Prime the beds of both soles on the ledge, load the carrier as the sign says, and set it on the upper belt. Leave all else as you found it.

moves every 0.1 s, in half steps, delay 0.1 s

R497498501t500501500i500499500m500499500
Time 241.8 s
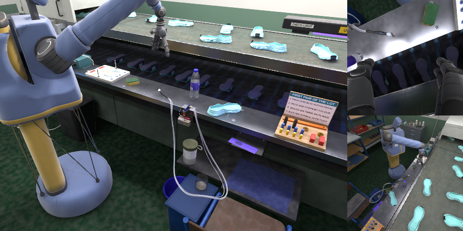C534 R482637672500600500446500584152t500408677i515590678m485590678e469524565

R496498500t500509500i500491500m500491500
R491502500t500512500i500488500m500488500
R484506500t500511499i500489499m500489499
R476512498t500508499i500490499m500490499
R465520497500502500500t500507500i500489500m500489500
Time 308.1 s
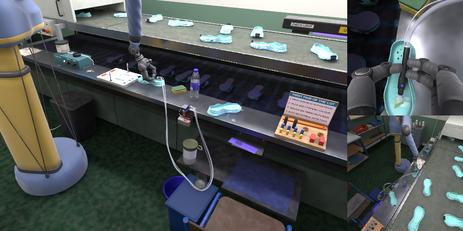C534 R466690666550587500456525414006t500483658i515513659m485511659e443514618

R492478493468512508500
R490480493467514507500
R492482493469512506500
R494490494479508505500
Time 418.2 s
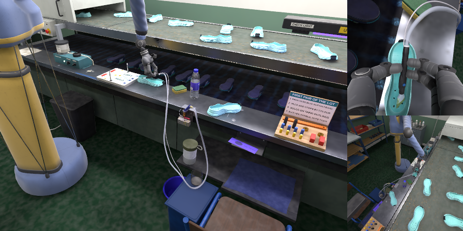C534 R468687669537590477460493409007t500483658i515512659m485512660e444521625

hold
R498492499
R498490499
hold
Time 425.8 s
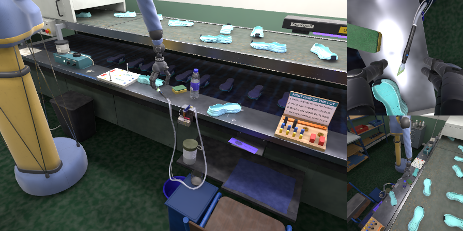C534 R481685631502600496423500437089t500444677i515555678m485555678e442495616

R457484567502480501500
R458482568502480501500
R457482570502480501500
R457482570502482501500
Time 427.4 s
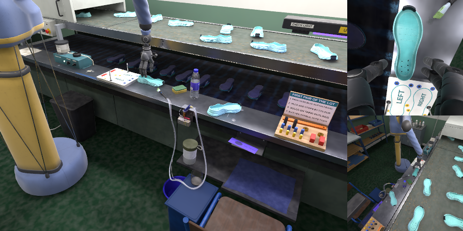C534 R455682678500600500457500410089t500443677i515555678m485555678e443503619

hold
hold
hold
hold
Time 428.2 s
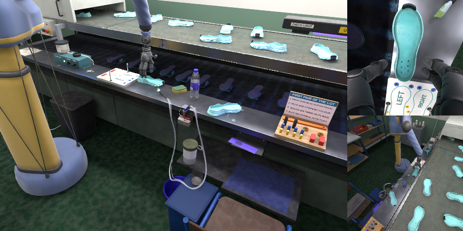C534 R455683677500600500457500410089t500443677i515555678m485555678e443504620

R499516497
R497532496500502500500
R497542496
R497544496498502499500
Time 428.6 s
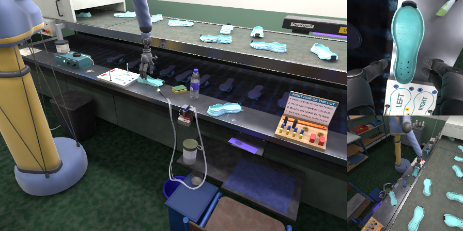C534 R455687677500600500457500410089t500443677i515555678m485555678e444507621

R497536496
R497524496
R497512496
R499502497
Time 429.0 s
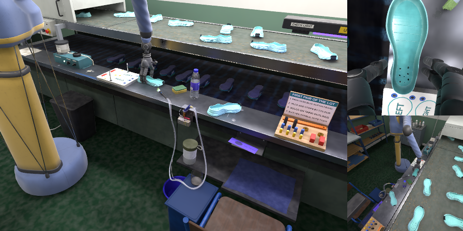C534 R455695677500600499456499410089t500443677i515555678m485555678e444514622

R498498499
hold
hold
hold
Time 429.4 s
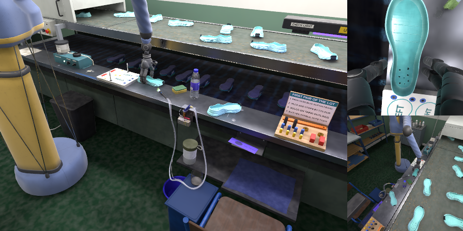C534 R455696677500600499456500410089t500443677i515555678m485555678e444515622

Rt500504500i500496500m500496500
Rt500512495i500488495m500488495
Rt500512494m500488494
Rt500511490i500488489m500488488
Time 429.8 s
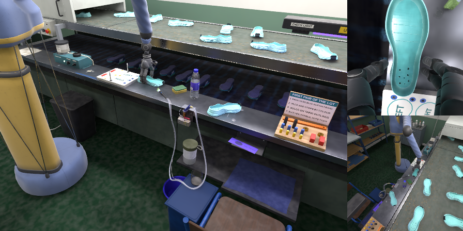C534 R455696677500600499456500410080t500448676i515551677m485550677e444515622

Ri500494492m500494492
Rt500503501i500499502m500499502
Rt500506503i500498505m500498505
Rt500509502i500495504m500495504
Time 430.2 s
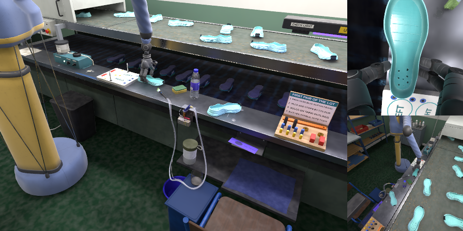C534 R455696677500600499456500410066t500455668i515543669m485543669e444515622

R498494499i500494501m500493501
R498486499t500509497i500493498m500492498
R496470498502502501500
R490440501
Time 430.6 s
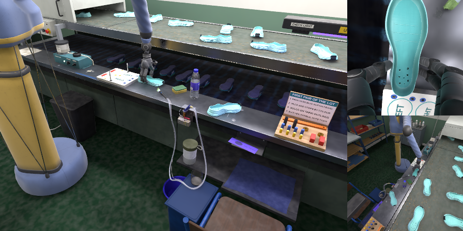C534 R455695677500600499456499410062t500457671i515542674m485542674e444514622

R479416509500506500500m500494498
R454404523500512500500
R427406533500520500500
R408416544499524502500
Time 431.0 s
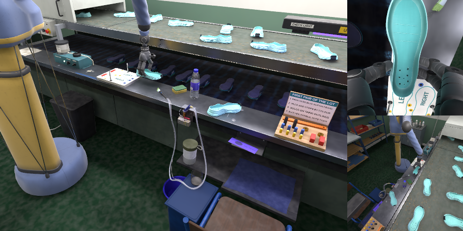C534 R451680679500600500452500413060t500459670i515541672m485541672e443502620

R398430549499526502500
R391450555499530502500
R384468558499532502500
R382486559499532502500
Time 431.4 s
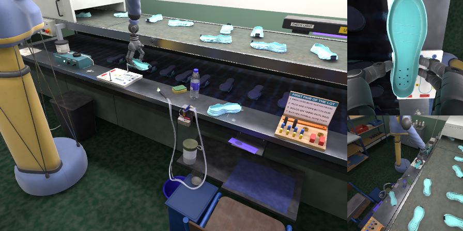C534 R430666690500600500435501424059t500459670i515541672m485541672e443498619

R379494560500532500500
R377498559500532500500
R379498560500532500500
R379498560499532502500
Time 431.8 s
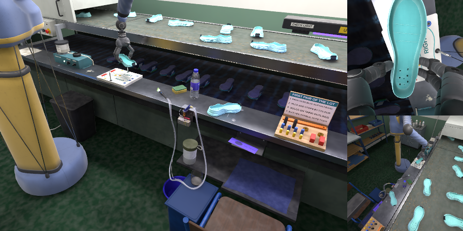C534 R405664703500600501419501441058t500460669i515540672m485540672e444514624

R380496558499532502500e486608563
R380496558498532499500e481612574
R379496560498532499500e473612583
R377498559500532500500
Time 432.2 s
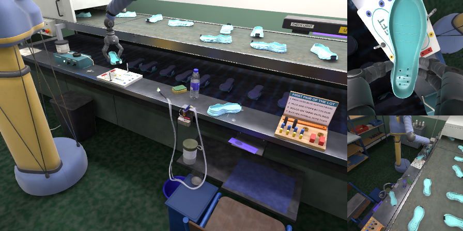C534 R381664716500600501408500462058t500460669i515540672m485540672e441537637

R383498557500530500500
R399498548498526499500
R417498539498522499500
R427498533500520500500e469532570
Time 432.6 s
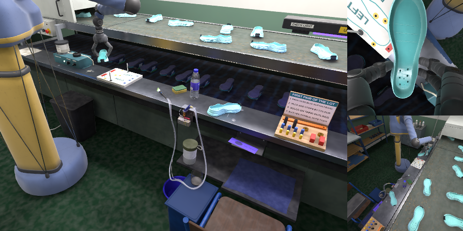C534 R357665728500600500402500483057t500460669i515540672m485540672e433559656

R432520529500518500500e473510574
R439554528500516500500e473504574
R456582517500510500500e480500558
R480588507e488500530
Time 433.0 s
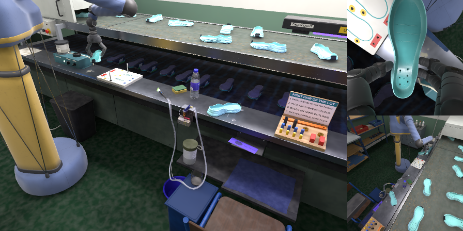C534 R343670735500600500400500496057t500460669i515540672m485540672e426565673

R496582498e492514502
R501572494e492524489
R498560495
R498546499
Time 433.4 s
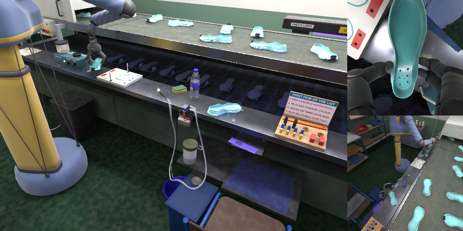C534 R340688736500600500400500498057t500460669i515540672m485540672e423568678

R498532499
R499518497
R498506499
R499500497
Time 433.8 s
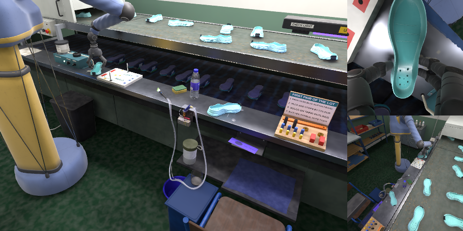C534 R340697736500600500400500498057t500460669i515540672m485540672e421572677

hold
hold
Rt500504499i500495498m500495498
Rt500502499i500498499m500498499
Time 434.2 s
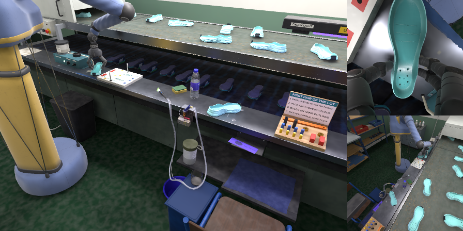C534 R341697736500600500400500498057t500460669i515540672m485540672e421572677

Rt500500501i500500501m500500501
Rt500499503i500502504m500502504
Rt500499504i500503505m500502505
Rt500497506i500504505m500504505
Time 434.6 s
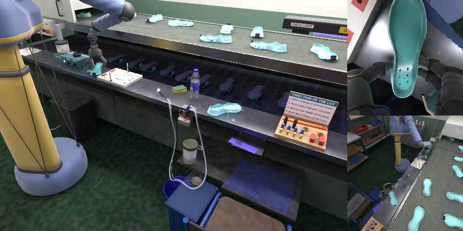C534 R341697736500600500400500498060t500459671i515541673m485541673e421572676

R498498499t500492505i500508503m500507503
Rt500491503m500507502
hold
hold
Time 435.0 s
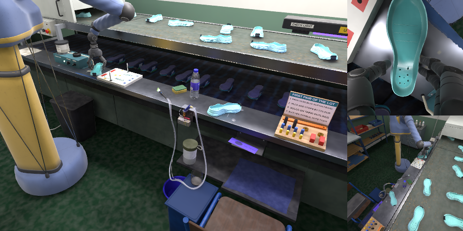C534 R341697736500600500400500498074t500451677i515548678m485548678e421572677

hold
R498488499
R499476497
R504454493
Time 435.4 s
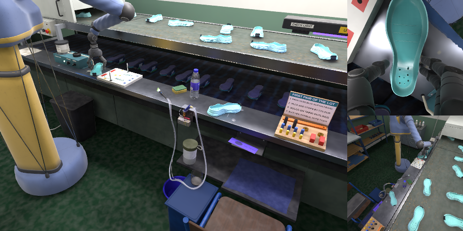C534 R341696736500600500400500498079t500449677i515550678m485550678e421571677

R511432488
R529412477
R548402462
R560396453
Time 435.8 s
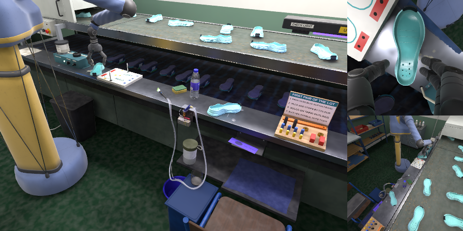C534 R344684734500600501400500498079t500449677i515550678m485550678e426564673

R565394451
R563396450
R563398450
R562402452
